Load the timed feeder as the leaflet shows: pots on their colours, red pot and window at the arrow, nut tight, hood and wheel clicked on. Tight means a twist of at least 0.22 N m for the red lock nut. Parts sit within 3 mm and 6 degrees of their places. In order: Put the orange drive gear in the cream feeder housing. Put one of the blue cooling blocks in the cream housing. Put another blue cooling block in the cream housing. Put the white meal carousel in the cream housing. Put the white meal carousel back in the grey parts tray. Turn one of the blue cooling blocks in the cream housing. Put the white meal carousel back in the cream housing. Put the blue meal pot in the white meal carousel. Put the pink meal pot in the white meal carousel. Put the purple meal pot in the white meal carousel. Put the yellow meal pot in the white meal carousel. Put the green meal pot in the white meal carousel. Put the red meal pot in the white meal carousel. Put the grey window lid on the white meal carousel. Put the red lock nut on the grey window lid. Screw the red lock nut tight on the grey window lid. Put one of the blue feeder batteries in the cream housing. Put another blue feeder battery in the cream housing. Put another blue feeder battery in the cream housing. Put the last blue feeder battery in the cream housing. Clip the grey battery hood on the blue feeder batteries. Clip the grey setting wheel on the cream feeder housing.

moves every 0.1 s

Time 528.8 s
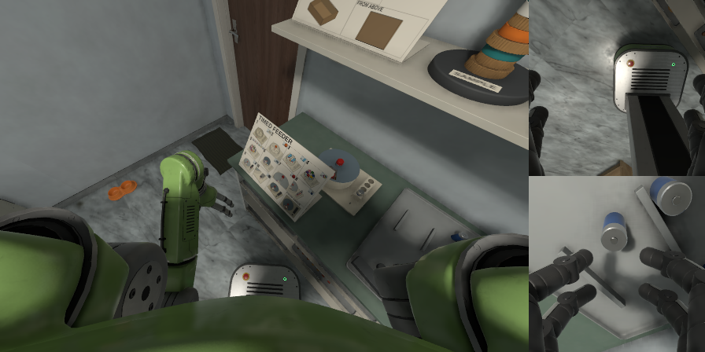C557 R691674258517599502489500599040t518472646i518528647m482528647r482472647e604621249 L449650309499600500600501495126t518574647i518426647m482426647r482574647e450613237

R498505499
R496511498
R495514498
R497512499
R498510499
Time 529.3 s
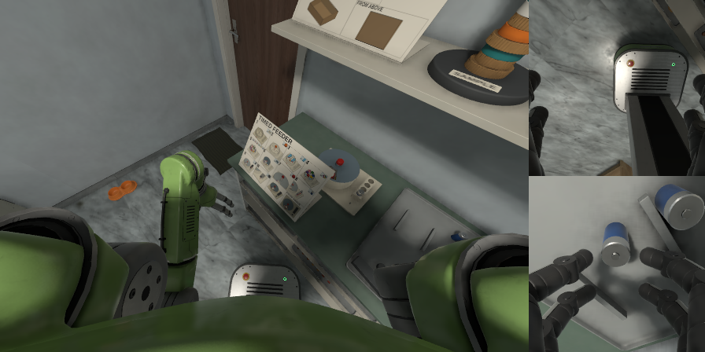C557 R690680257517599502489500599040t518472646i518528647m482528647r482472647e603623248 L449650309499600500600501495126t518574647i518426647m482426647r482574647e450613237

R499507500
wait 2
R499499499
hold
Rt500502500i500497500m500497500r500503500
Rt500508500i500492500m500492500r500508500
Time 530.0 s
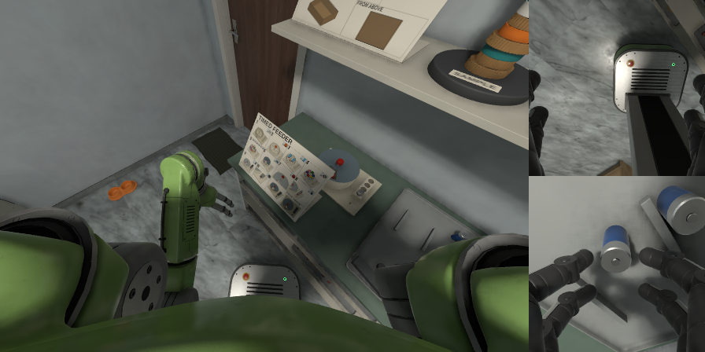C557 R690681257517599502489500599037t518474646i518526647m482527647r482474647e603623248 L449650309499600500600501495126t518574647i518426647m482426647r482574647e450613237

R499500500t500511500i500488500m500488500r500512500
Rt500511500i500488500m500488500r500512500
Rt500502500i500496499m500496499r500504499
Rt500508496i500486493m500488494r500512494
Rt500517492i500474487m500478489r500521489
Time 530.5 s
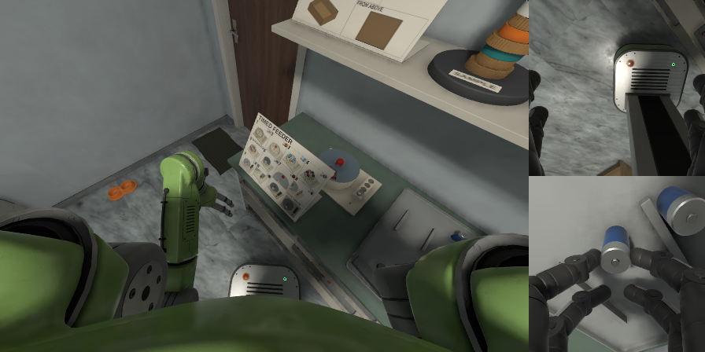C557 R690681258517599502489500599020t518481646i518517646m482510643r482490643e603623248 L449650309499600500600501495126t518574647i518426647m482426647r482574647e450613237

R499498499t500521490i500470485m500476487r500524487
R499490500i500472486m500484491r500516491
R498481501t500523490i500469485m500483491r500518491
R495471505
R490466510
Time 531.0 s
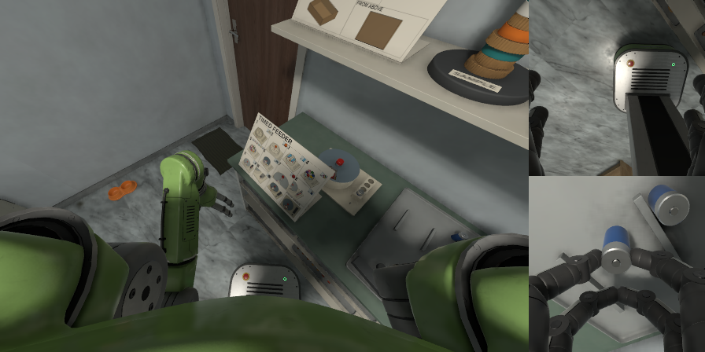C557 R689673259518598502489500599019t518483646i518517646m482506641r482495641e602623249 L449650309499600500600501495126t518574647i518426647m482426647r482574647e449613237

R483465520500501500500
R476469530
R470480539
R466490543500501501500
R464497545
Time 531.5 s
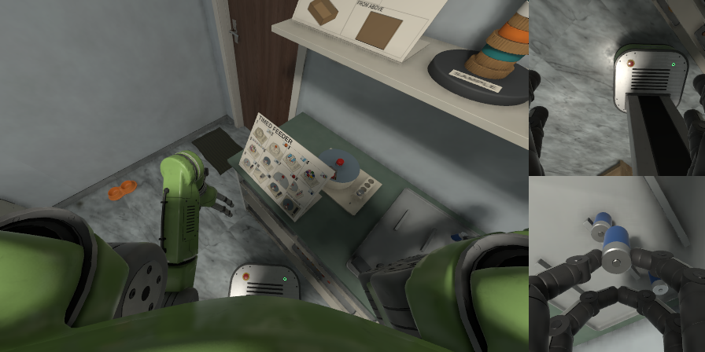C557 R676662276518598501491500600019t518483646i518518646m482506642r482495641e595625255 L449650309499600500600501495126t518574647i518426647m482426647r482574647e450613237

R464498545
R464498545
R464498545501499501500
R465497545
R464497544500498500500
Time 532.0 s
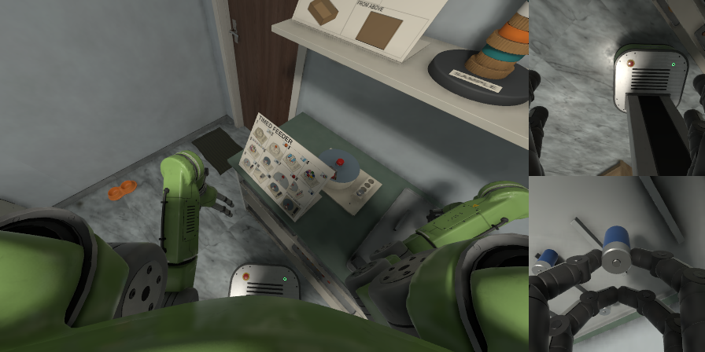C557 R658661300518598502490500599019t518483646i518518646m482506642r482495641e585628262 L449650309499600500600501495126t518574647i518426647m482426647r482574647e450613237

R464497544500498500500
R464497544500498501500
R465497544501498501500
R465497544
R465497544500498500500
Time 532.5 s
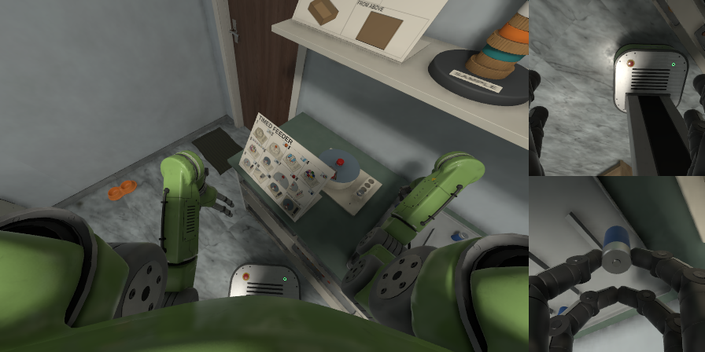C557 R640661323518598502487500599019t518483646i518518646m482506642r482495641e578629271 L449650309499600500600501495126t518574647i518426647m482426647r482574647e450613237

R466496543500498500500
R468497539
R472498534501499501500
R477501526
R483502519501499500500
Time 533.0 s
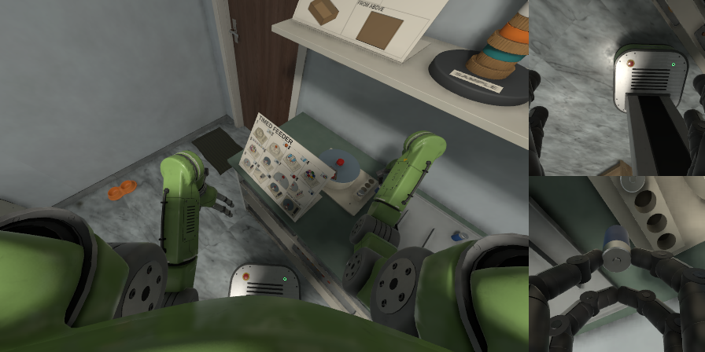C557 R626661340517598502485501599018t518483646i518517646m482506642r482495641e575627279 L449650309499600500600501495126t518574647i518426647m482426647r482574647e450613236

R490502510
hold
hold
R500499498
hold
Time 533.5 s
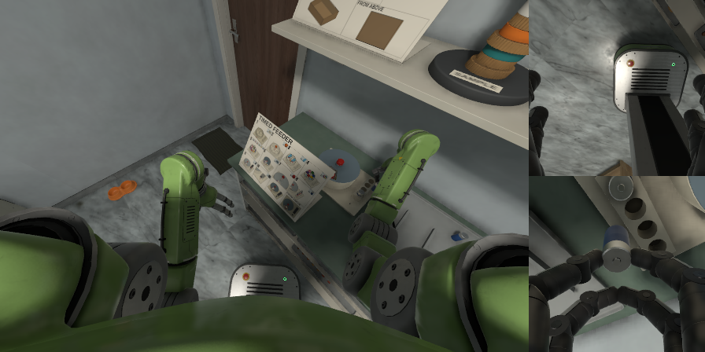C557 R624661342517598503484500599018t518483646i518517646m482506642r482495641e574627281 L449650309499600500600501495126t518574647i518426647m482426647r482574647e450613236

hold
R494504505
R488510511
R487513512
R490512509
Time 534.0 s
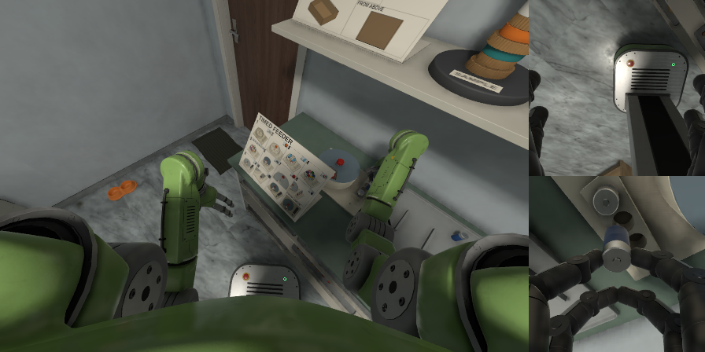C557 R621665346517598502484500599018t518483646i518517646m482506642r482495641e572628282 L449650309499600500600501495126t518574647i518426647m482426647r482574647e450613236

R494512505
R496512502
R498509500
R498507499
R499506499
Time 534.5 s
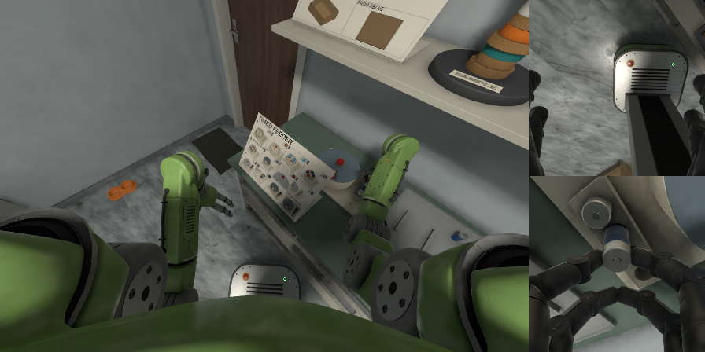C557 R619671348517598502484500599018t518483646i518517646m482506642r482495641e571629282 L449650309499600500600501495126t518574647i518426647m482426647r482574647e450613236

R499506499
hold
hold
hold
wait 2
R500504499
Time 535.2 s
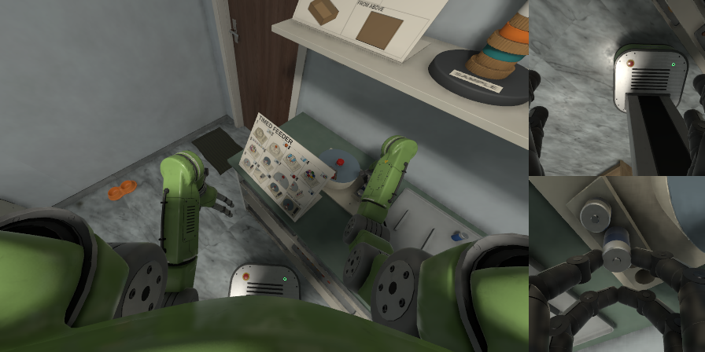C557 R619672348517598503484500599018t518483646i518517646m482506642r482495641e571630281 L449650309499600500600501495126t518574647i518426647m482426647r482574647e450613236

R500510499
R499512499
R499511499
R499508499
R499505499
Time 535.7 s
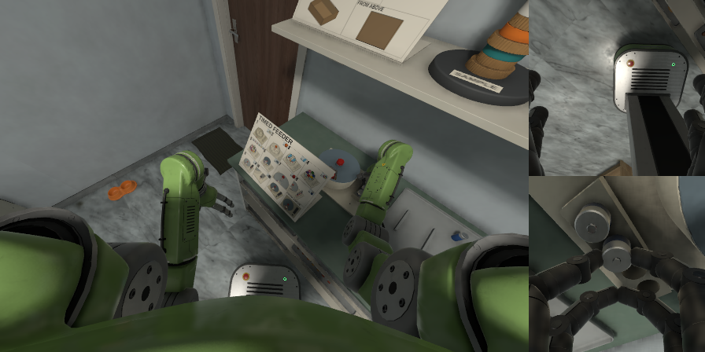C557 R619678348517598503484500599018t518483646i518517646m482506642r482495641e570631280 L449650309499600500600501495126t518574647i518426647m482426647r482574647e450613236

R499502499
hold
hold
Rt501517493i499476489m500486493r500513493
Rt500506498i500491497m500495498r500505498
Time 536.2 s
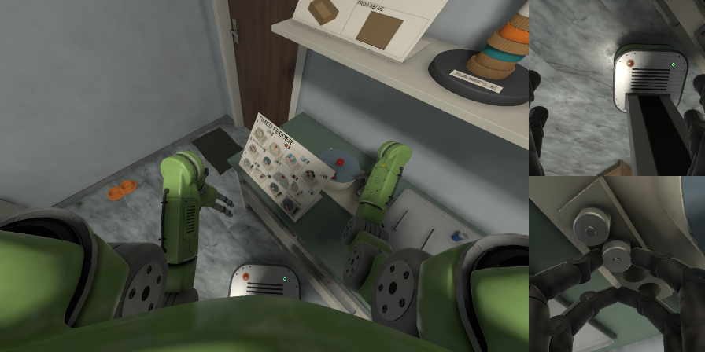C557 R619679348517598503484500599019t518483646i518518646m482506642r482495642e570631280 L449650309499600500600501495126t518574647i518426647m482426647r482574647e450613236

Rt500499500i500501500m500501500r500499500
Ri500501500m500501500r500499500
Rt500499500i500501500m500501500r500499500
Rt500498500i500501500m500502500r500498500
Rt500494500i500505500m500508501r500492501
Rt500490500i500509500m500515503r500484503
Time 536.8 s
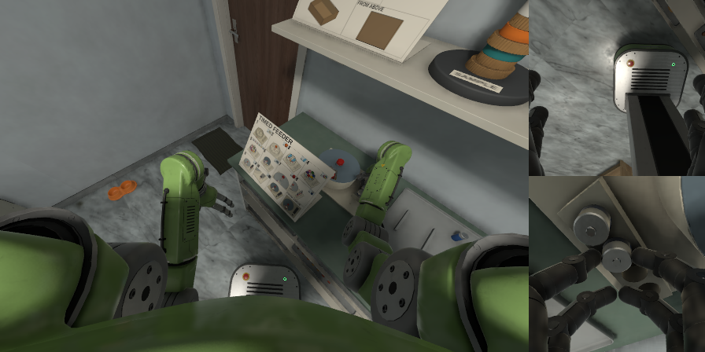C557 R619679348517598503484500599027t518479646i518521646m482510643r482491642e570631280 L449650309499600500600501495126t518574647i518426647m482426647r482574647e450613237

Rt500494500i500507500m500515503r500484503
Rm500512503r500488503
R500498499i500501500r500493501
R500491499m500504501r500496501
R502483496500499500500
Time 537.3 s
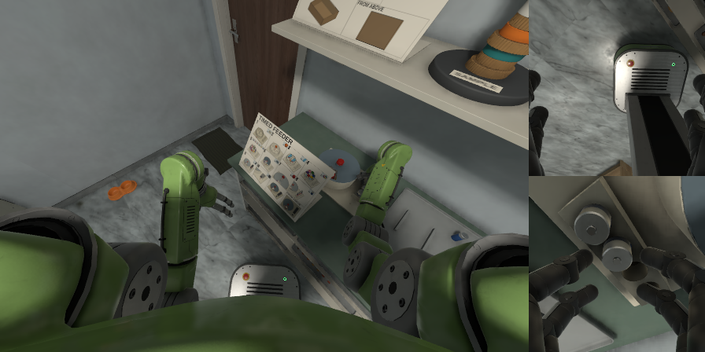C557 R619678347517598503484500599040t518472646i518528647m482527646r482473646e571631280 L449650309499600500600501495126t518574647i518426647m482426647r482574647e450613236

R509480486
R518483475500498500500
R526490465
R531496459500498500500
R533500457500498500500
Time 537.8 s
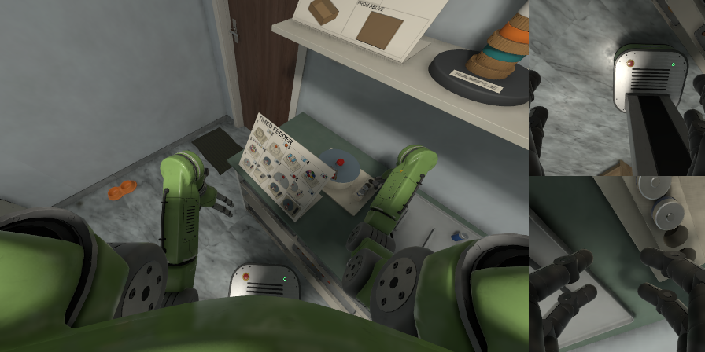C557 R629671335517598504481500598040t518472646i518528647m482527647r482473646e573632274 L449650309499600500600501495126t518574647i518426647m482426647r482574647e450613237

R533500457499498500500
R532500457499498500500
R532500456
R532500456500499499500
R533499456500498499500
